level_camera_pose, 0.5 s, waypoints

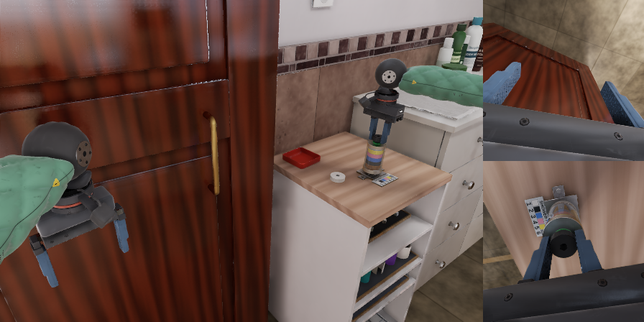R 439 460 1017, 0 100 1, -60 -1 80, 32. L -267 425 440, 0 100 0, -76 0 -65, 110. Base. Camera 596, -1 47 88, 100 1 0
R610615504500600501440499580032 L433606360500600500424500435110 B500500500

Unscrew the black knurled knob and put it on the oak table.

R610615504500600500401500484000
